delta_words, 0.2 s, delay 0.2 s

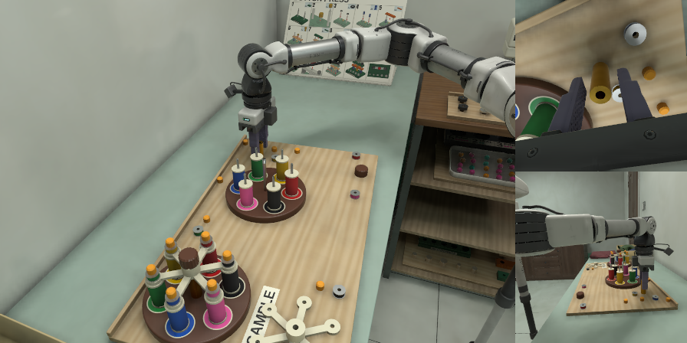R -21 522 836, 0 100 0, 45 0 89, 35. Base. Camera 576, -3 58 81, 100 5 0

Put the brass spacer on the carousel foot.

R right 0 tipaway 0 close 35 B500500500
